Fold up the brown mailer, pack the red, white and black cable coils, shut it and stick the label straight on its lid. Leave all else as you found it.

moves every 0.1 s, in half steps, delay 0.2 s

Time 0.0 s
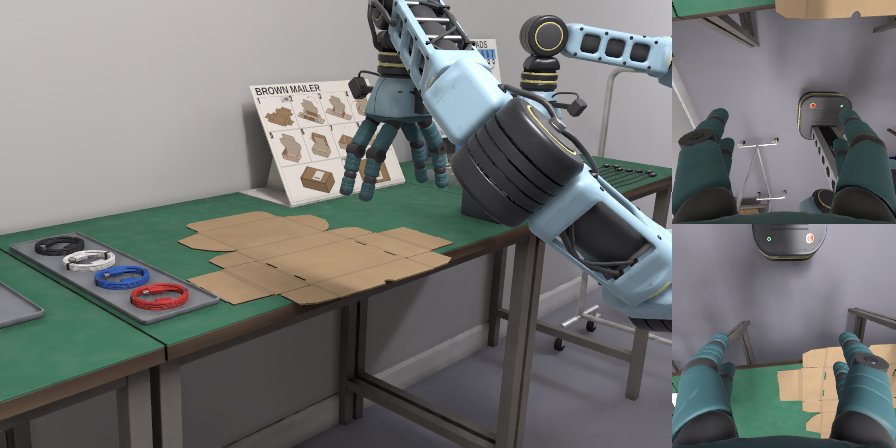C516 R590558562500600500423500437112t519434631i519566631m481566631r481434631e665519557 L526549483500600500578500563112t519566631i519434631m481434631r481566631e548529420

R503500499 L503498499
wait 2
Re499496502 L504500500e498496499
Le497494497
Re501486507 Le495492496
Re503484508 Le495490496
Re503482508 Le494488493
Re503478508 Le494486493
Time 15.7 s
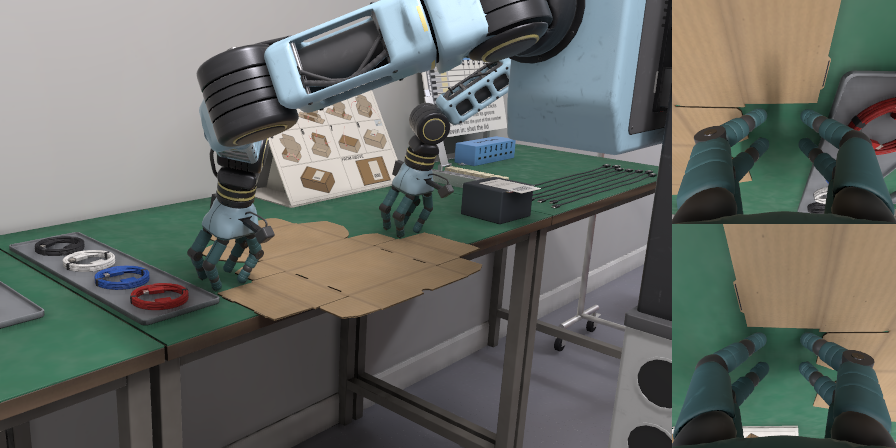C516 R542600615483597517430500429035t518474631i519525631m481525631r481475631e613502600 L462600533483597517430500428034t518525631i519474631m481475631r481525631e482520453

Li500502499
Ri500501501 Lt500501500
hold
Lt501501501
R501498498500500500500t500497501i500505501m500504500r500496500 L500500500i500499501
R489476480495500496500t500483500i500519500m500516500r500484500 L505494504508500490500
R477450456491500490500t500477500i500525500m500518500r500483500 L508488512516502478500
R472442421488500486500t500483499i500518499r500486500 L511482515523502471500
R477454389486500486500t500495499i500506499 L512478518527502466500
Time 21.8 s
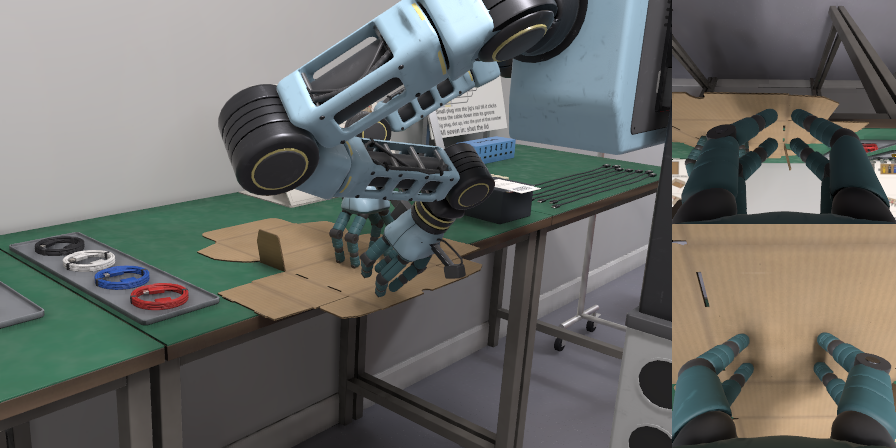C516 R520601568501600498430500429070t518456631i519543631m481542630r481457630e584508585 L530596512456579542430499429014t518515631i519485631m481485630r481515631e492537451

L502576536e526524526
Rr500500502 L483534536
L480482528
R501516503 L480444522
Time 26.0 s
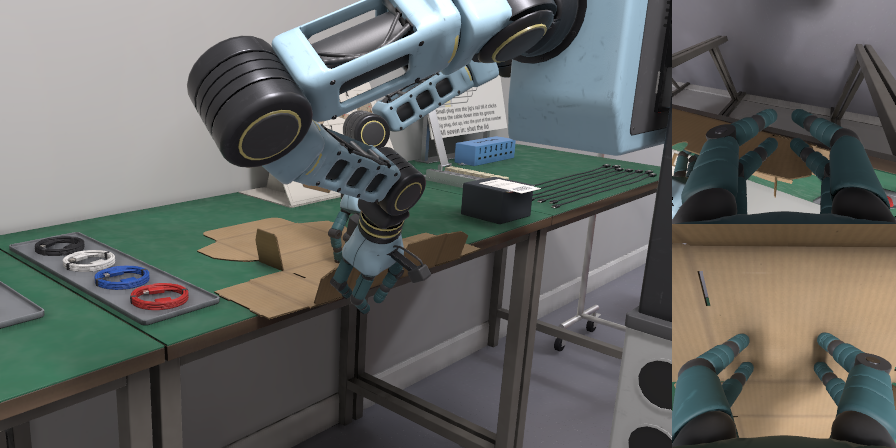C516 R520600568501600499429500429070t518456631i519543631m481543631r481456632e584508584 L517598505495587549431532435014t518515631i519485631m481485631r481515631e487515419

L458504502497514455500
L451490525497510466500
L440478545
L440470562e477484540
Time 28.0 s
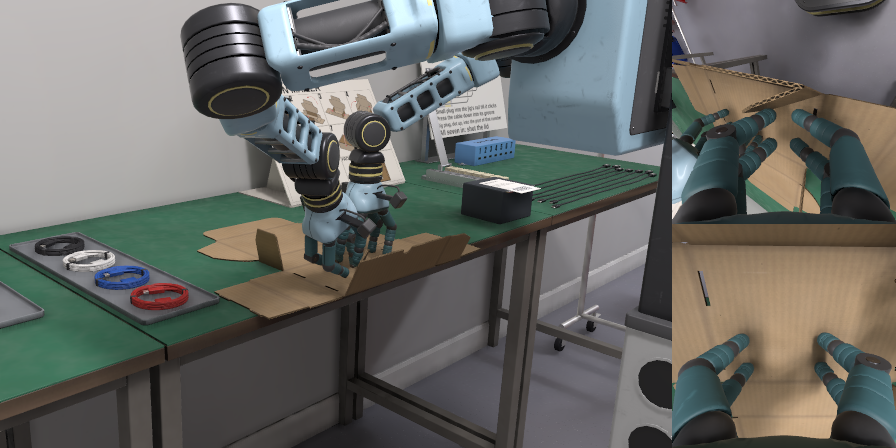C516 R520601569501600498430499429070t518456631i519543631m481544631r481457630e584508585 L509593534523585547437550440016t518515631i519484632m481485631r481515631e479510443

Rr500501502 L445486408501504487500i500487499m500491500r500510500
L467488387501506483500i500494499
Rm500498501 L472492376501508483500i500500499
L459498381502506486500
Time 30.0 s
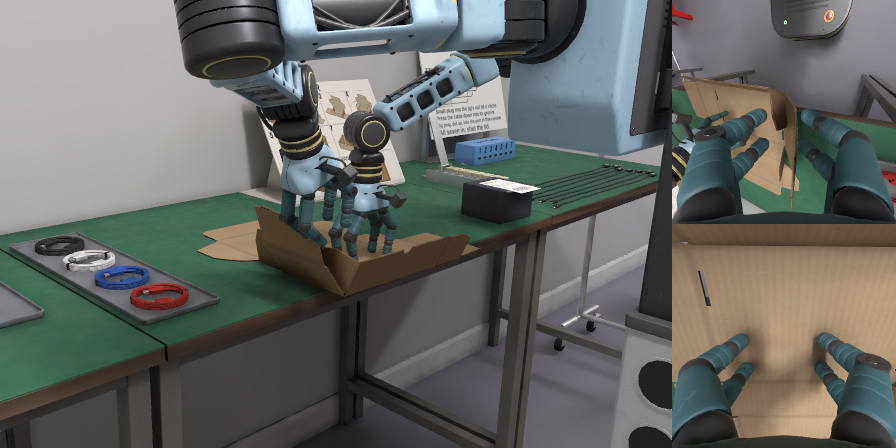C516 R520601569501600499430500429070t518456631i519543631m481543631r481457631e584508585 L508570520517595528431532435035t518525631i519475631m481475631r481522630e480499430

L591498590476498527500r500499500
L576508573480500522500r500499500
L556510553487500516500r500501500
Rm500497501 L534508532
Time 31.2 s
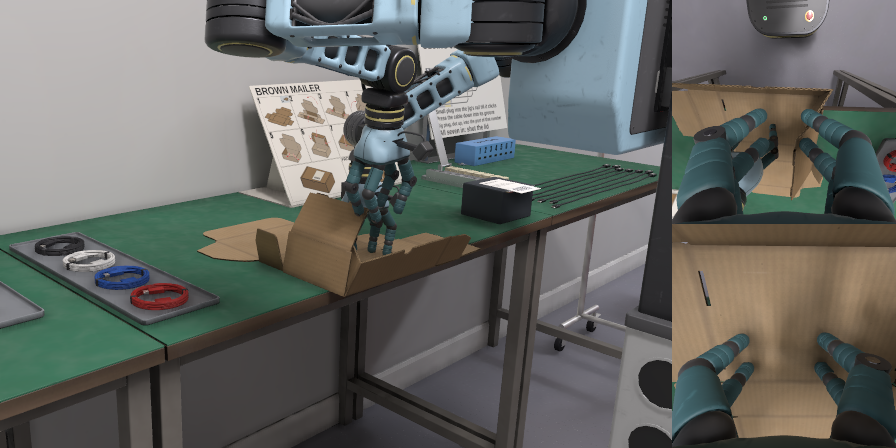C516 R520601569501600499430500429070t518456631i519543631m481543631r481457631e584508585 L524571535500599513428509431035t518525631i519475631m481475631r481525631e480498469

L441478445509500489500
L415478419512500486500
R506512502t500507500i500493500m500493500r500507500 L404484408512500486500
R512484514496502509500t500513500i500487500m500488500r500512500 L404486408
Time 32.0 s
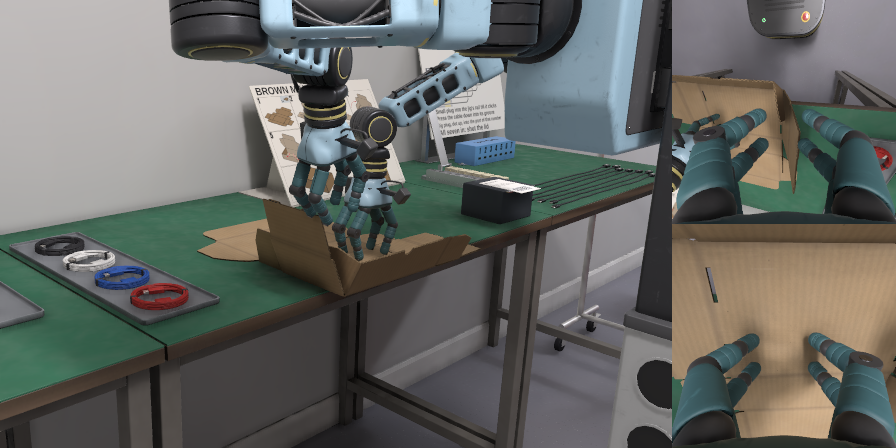C516 R522594573490599496428490431042t518471631i519529631m481532631r481469631e591504591 L504567517508598519429519432054t518536632i519466631m481466631r481533631e478496434

R526468593479502539500i500497500m500495500r500505500 L562560606471502507500
R525478601478502538500t500507499i500490498m500491498r500510498 L567570610475502507500
R526484604478502538500t500501500i500498500m500498500r500503500 L566578601482500508500
R533494607478504536500e590532512 L557592587489500506500
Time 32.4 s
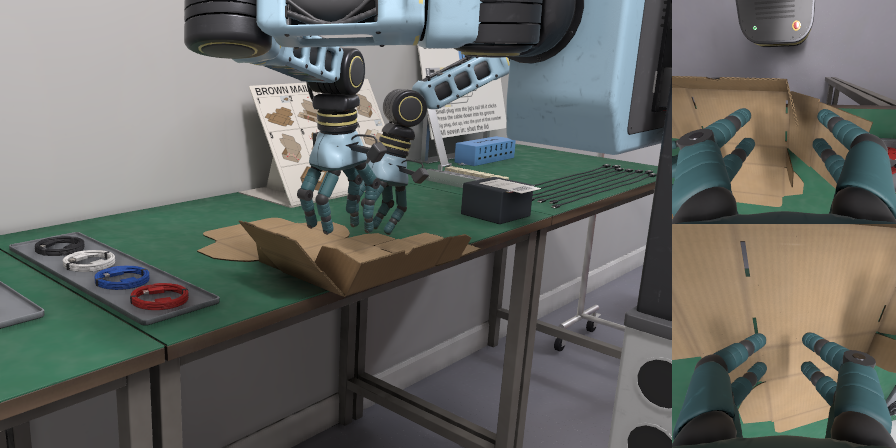C516 R525590586472595486431470434034t518475631i519525631m481526631r481474631e609503599 L511575531505600504428506431070t518543631i519457631m481458631r481542631e478499461

R542504608478504536500e581540503 L543606568493500506500
R544516598481504531500m500501500e560544497 L526610546
R540522582483502525500 L513602527501500503500
R526524552 L504574510511500509500
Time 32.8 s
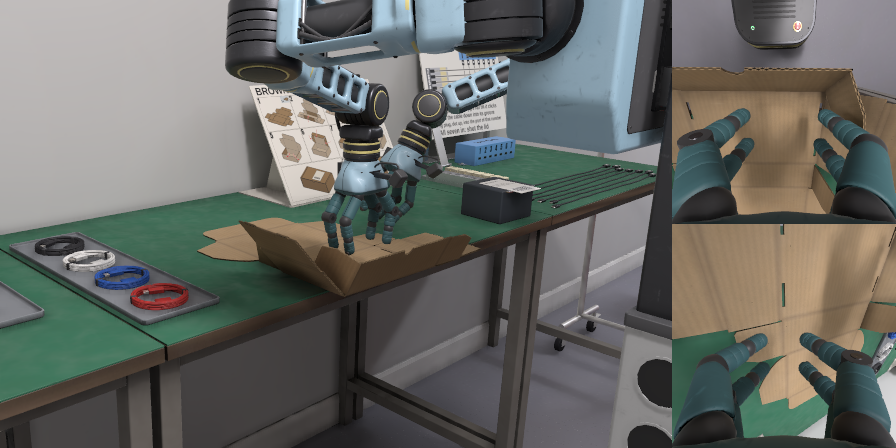C516 R531589603454586475438450440033t518475631i519524631m481525631r481475631e623509600 L519591543502600497428499431070t518543631i519457631m481458631r481543631e487508481

R513524525 L503546499522500520500e504510502
R505522504498500504500 L502526494530500528500
R497520492 L505514493532500528500
R477516473 L505508493522500520500
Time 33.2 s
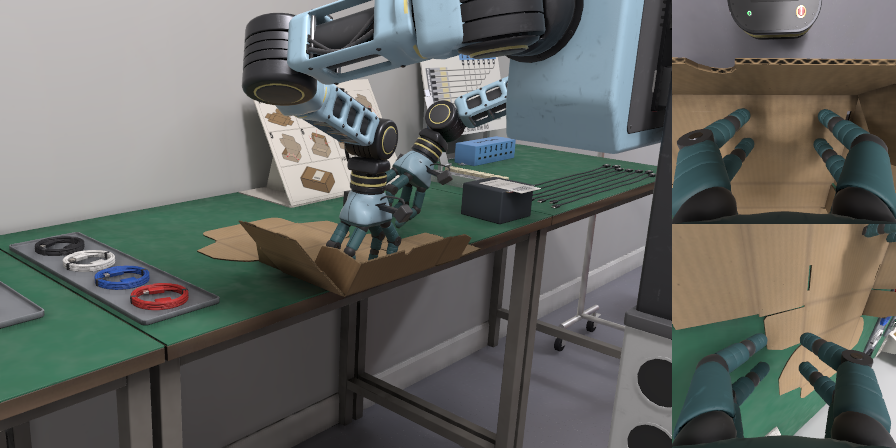C516 R534594609449581471441442443033t518475631i519525631m481525631r481475631e625514599 L519601545492599507428499431070t518543631i519457631m481458631r481543631e489511482

R456506456 L503508497511500509500
R458496456503500497500 L498506499499500497500
R473484467507500494500 L496504500490500487500
R480478476514500486500e471464507 L496504500484500482500t501498500m500499500
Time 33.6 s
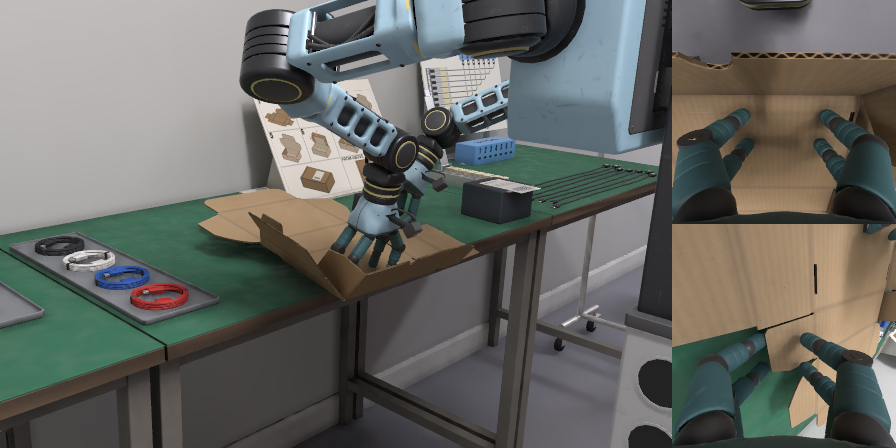C516 R529595605449581472441443443034t518475631i519525631m481525631r481475631e622515598 L520601545486598514428499431071t518544631i519457631m481458631r481543631e488511482

R479476478518500482500e463456506 L497504501481500479500
R481480483515500485500t501501500e464462504 L497504501481500479500
R484486487511500489500e471474501 L497504501482500480500
R479478478514500486500e461470499 L498504499486500486500
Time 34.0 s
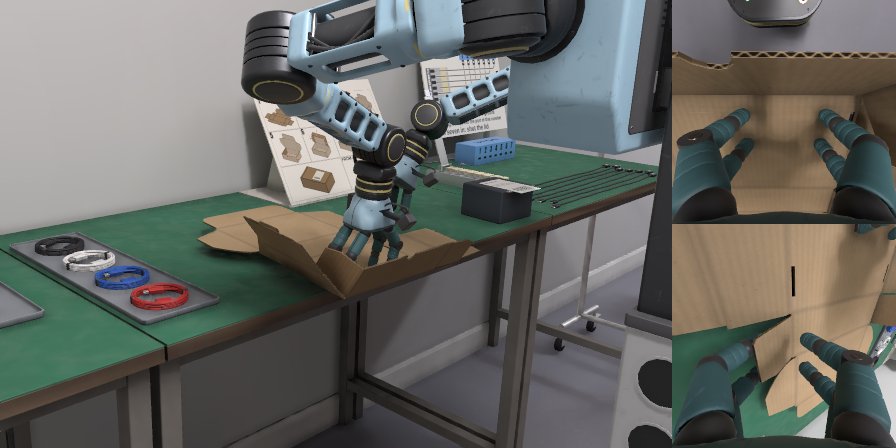C516 R526592601455587478437452439034t518474631i519525631m481525631r481474631e617509600 L519601545496600504428499431071t519543631i519457631m481458631r481543631e489511483

R465468464520500478500 Lt500499500m500499501
R450468449528500470500
R439478438534500466500t499501500r500502499 Lm500498501r500500501
R437498437536500465500 Lt499500500
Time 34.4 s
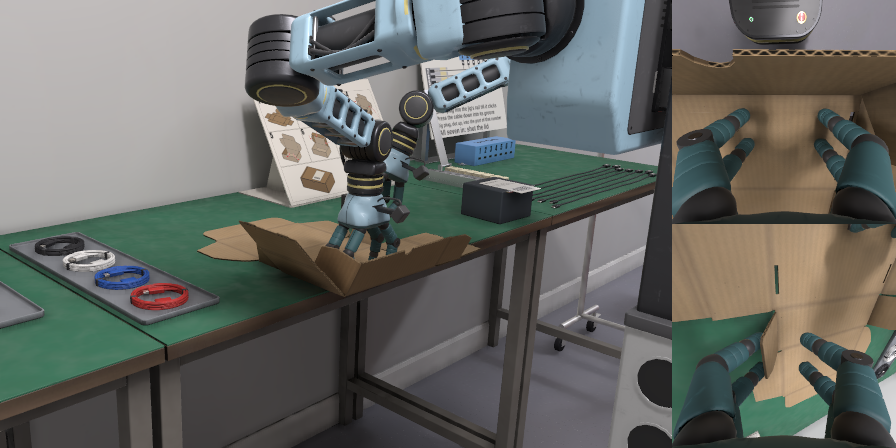C516 R521589597464592486433464435034t519474631i519525631m481525631r481474631e609504599 L519601546501600498428500431070t519543631i519457631m481458631r481543631e490512484

R438514440536500465500r500501500
R446530447536500465500 Lt500501500m500498500
R456536456533500468500
R469532465527502477500 Lm500497500
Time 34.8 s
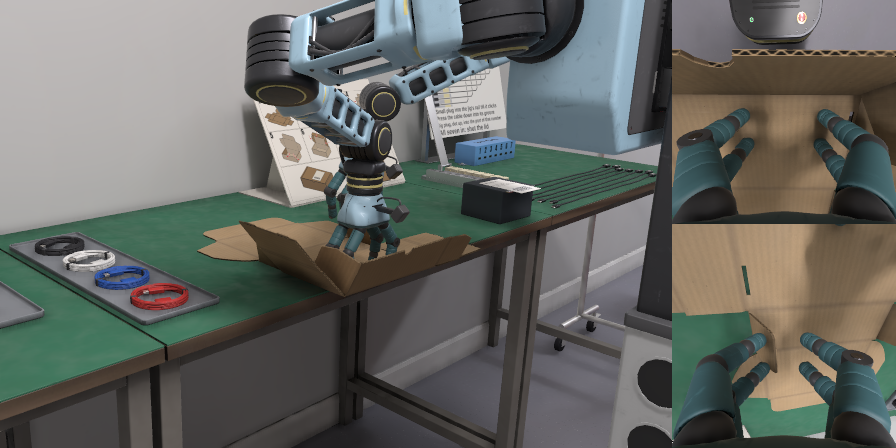C516 R511591588485599507429494430034t518474631i519525631m481525631r481475631e589501590 L519601545501600499428500431070t518543631i519457631m481458631r481543631e490512484

R480524476520502484500
Rt500502499
R500504496503500497500e486500486
R518476514490500509500
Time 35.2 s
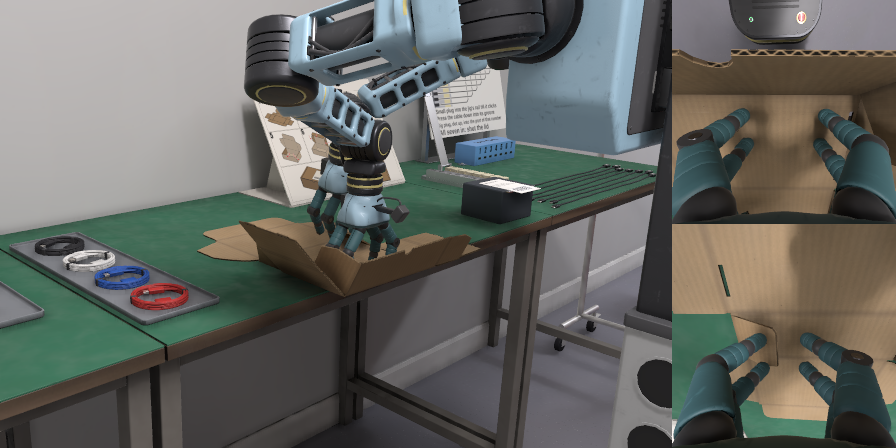C516 R508595584494598516428507431034t518475631i519525631m481525631r481475631e579505580 L519601545501600498428500431071t519543631i519457631m481457631r481542631e490512484

R536446532481500520500t501501500
R554422548474500526500 Lr500502500
R561416556474500526500 L503504499
R547436543t500499500 L502492496
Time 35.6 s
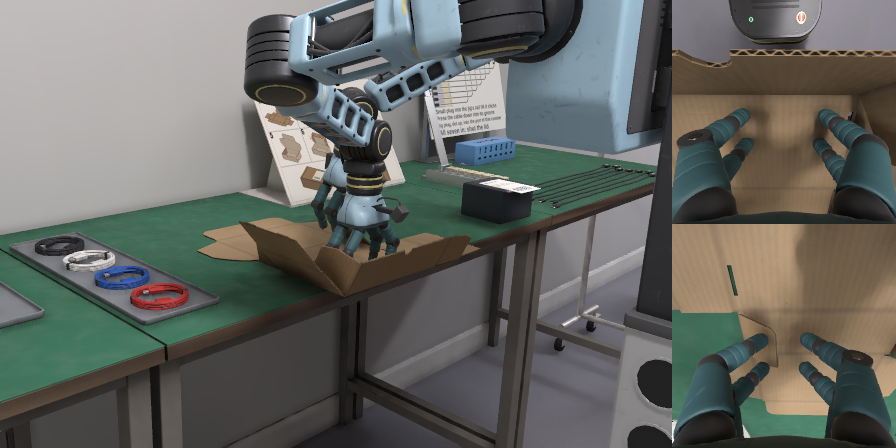C516 R512588588487599510428497431033t519476631i519525631m481525631r481475631e587499589 L519601545501600498428500431071t519543631i519457631m481457631r481542631e490512484

R529462525 L498480499
L479478519m500499500
L461486536m500501500r500499500
L464512535r500499500
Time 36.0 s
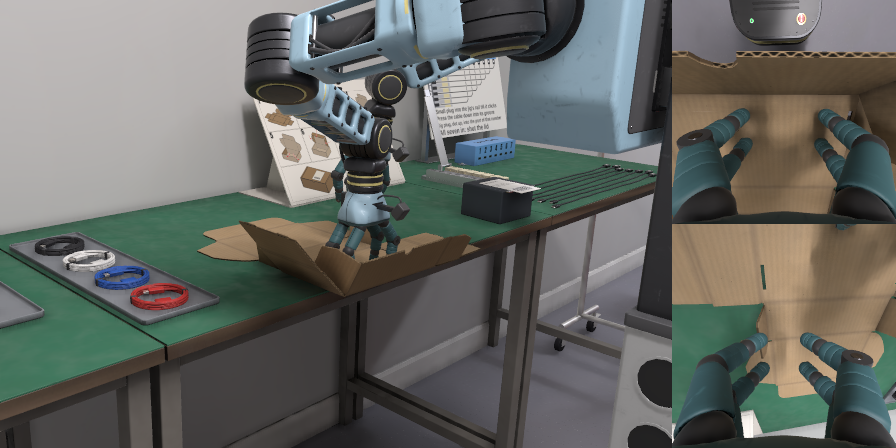C516 R517581594479598502429486431033t519475631i519525631m481525631r481475631e599496596 L518599546502600498428500431071t519543631i519457631m481455631r481544631e489511484

L478532521
L490532509m500501500
L497520501
hold
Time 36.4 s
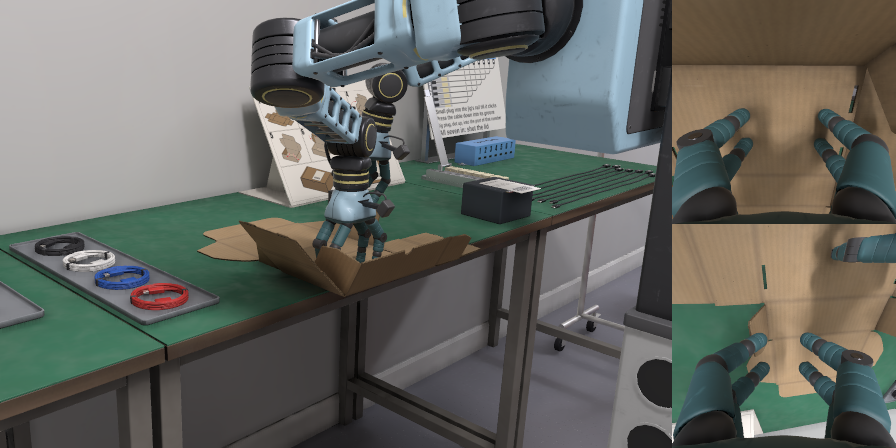C516 R517580594479598502429486431033t519475631i519525631m481525631r481475631e599495596 L514601551502600498428500431071t519543631i519457631m481457631r481544631e492513486

hold
hold
Lr500498501
hold
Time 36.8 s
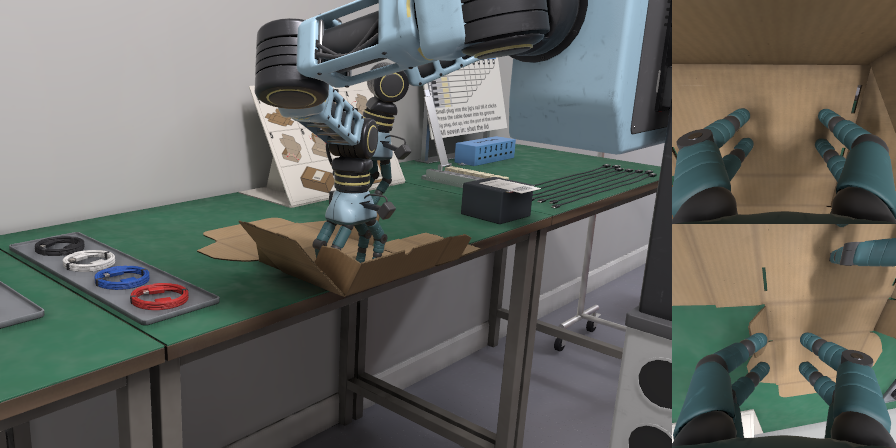C516 R518580593479598502429486431033t519475631i519525631m481525631r481475631e599496596 L514601551501600499428500431071t519543631i519457631m481457631r481544631e492513486

Lr500497501
R495502502
Lt499499500m500501501
R495502502 Lr500496501
R497502501
hold
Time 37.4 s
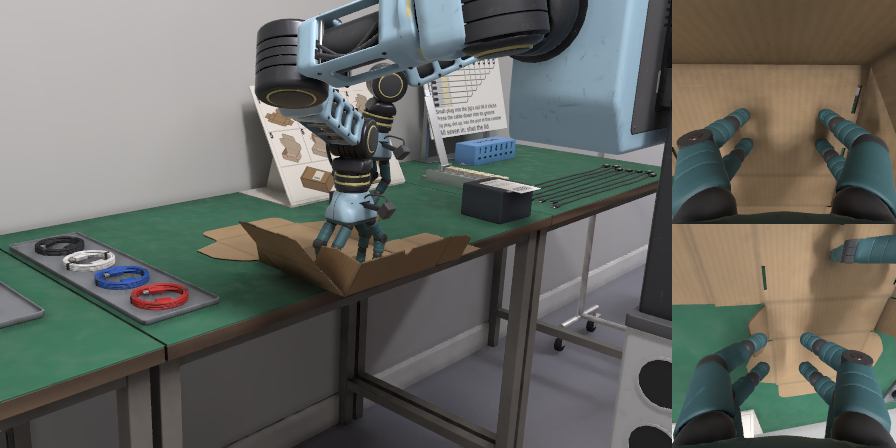C516 R517580594479598502429486431033t519475631i519525631m481525631r481475631e598496595 L514601551501600499428500431070t518543631i519457631m481457631r481544631e492513486

hold
R542502504496500505500t500507500i500495500m500495500r500505500e544488520
R584502507490498509500t500510500e592486534 Lr500495501e504502506
R617502505486498514500t500504500i500495500m500495500r500505500e632486542 Lt501500500
R631504498483500515500t500504500i500495500m500495500r500505500e648494534 Lr500495502
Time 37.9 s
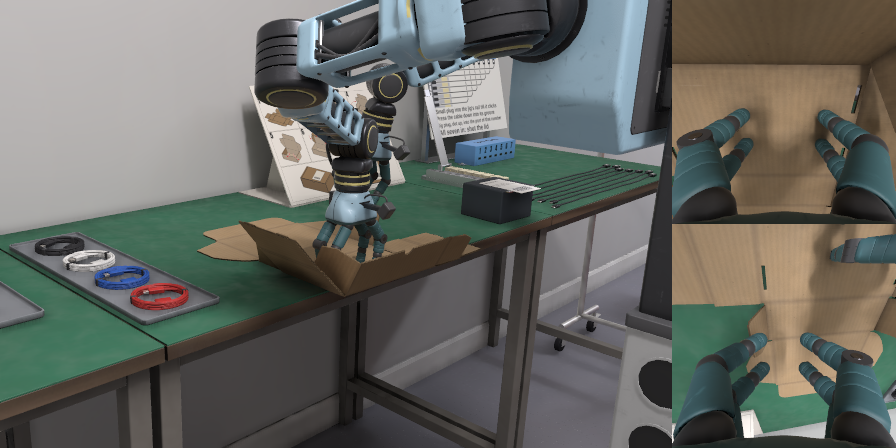C516 R520581594478598501429485431029t519478631i519523631m481523631r481477631e604495598 L514601551501600499428500431070t518543631i519457631m481456631r481544631e492513486

R633504488482500516500t500502500i500495500m500495500r500505500e656500521 L498516499
R631508477482500518500i500496499m500496499r500504499e657506507 Lm500502502
R629512465479500519500t500511496i500482493m500482493r500518493e657512492
R627518455478500521500t500504499i500494498m500493498r500507498 Lr500494501
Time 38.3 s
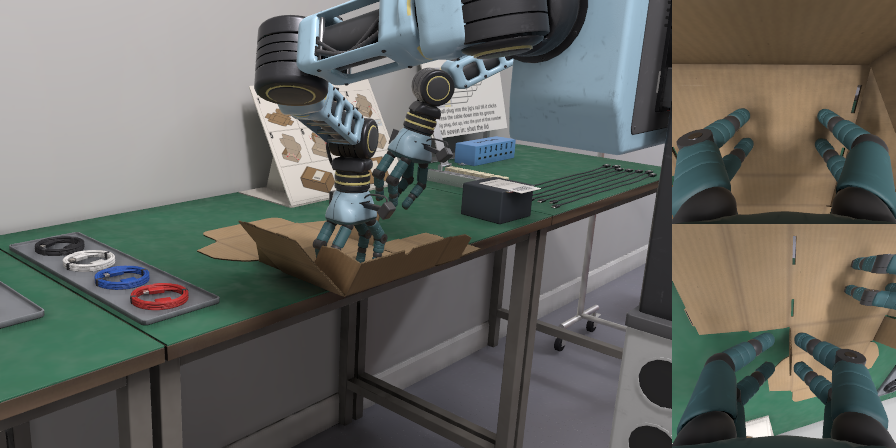C516 R540581594469595493431473433017t519484631i519517631m481517631r481483631e628494602 L514601551501600499428500431070t519543631i519457631m481457631r481545631e492512487

R622526447478500521500t500510496i500485494m500485494r500516494 Lm500501501r500493501
R617534443481500520500t500495502i500507503m500507503r500492503
R607542434484500517500r500492503
R598548426488500512500i500509504e597524449
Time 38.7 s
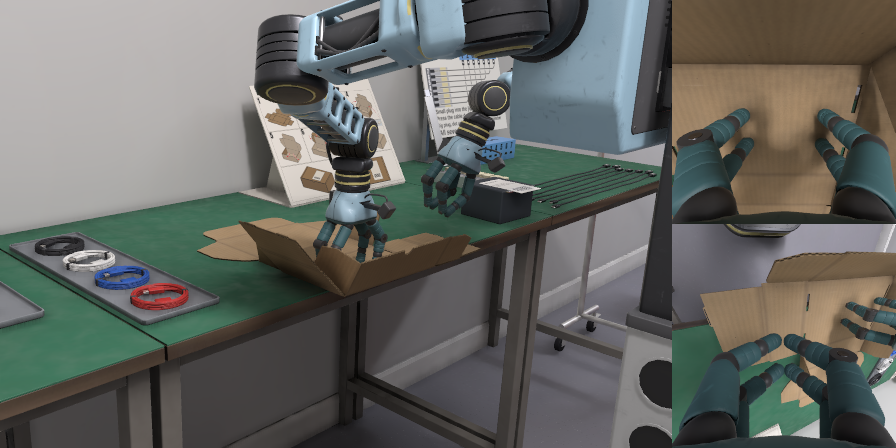C516 R560584586458589483435458436000t519492628i519506627m481507628r481494628e652497598 L514601551501600499428500431070t519543631i519457631m481457632r481545631e492512486

R585556416 Lr500492500
R566562415m500502501
R514558424 Lm500501500
R466546440 Lm500501500r500492501
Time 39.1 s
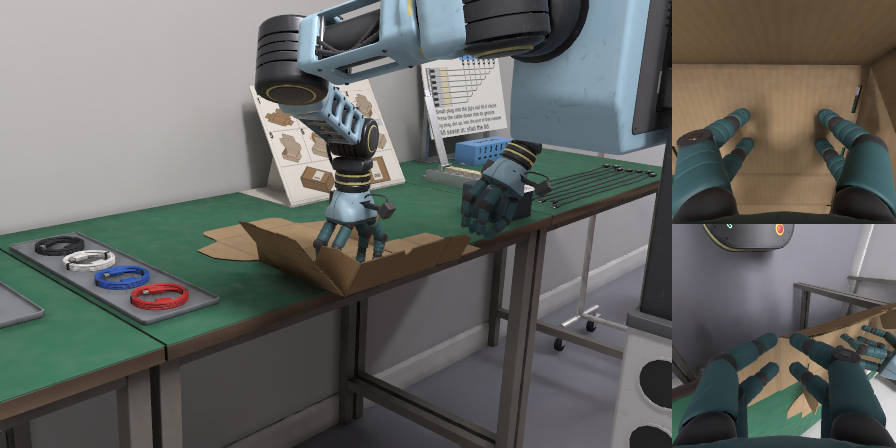C516 R576592575452585479438450439012t519486631i519514631m481514631r481486631e664501591 L514601551501600499428500431070t519543631i519457631m481457632r481544631e492513486

R439518479
R436492519 Lr500492501
R433472541 Lr500491501
R426464547
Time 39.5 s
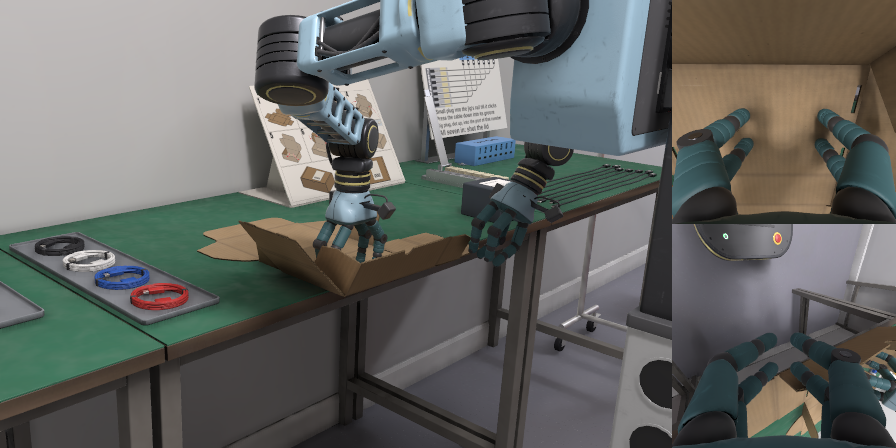C516 R571598567452585478438450439013t519485631i519514631m481515631r481486631e656505595 L514601551501600499428500431070t519543631i519457631m481457631r481544631e492512487

R408460533
R396462520
R400476511 Lr500490501
R411490506m500502500e421502517
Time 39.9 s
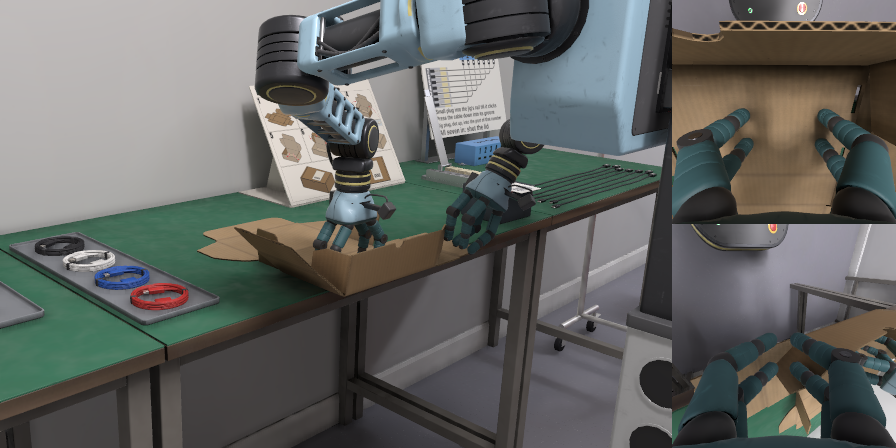C516 R561593573452585478438450439013t519485631i519514631m481514631r481485631e647504598 L514601551501600499428500431070t519543631i519457631m481457631r481544631e492513487

R430498492e433506511
R445502477e443508507
R460506462i500503501e454514502 Lm500502501r500489501
R471508455i500504501m500499500e463516500
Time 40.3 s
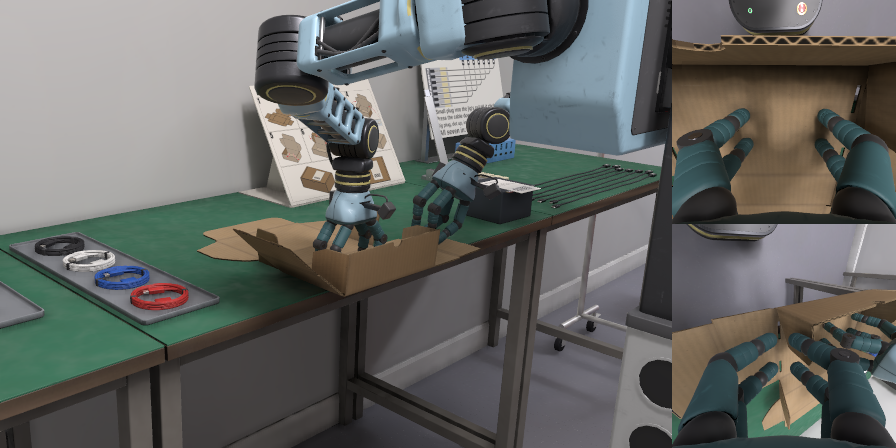C516 R547591573452585477439449439011t519485631i519512630m481515631r481485631e636505601 L514601551501600499428499431070t519543631i519457631m481457631r481544631e492512487

R482508460m500499500e472512499
R491508470i500504501e486512498
R496506483e492506499
R501504498 Lr500489500
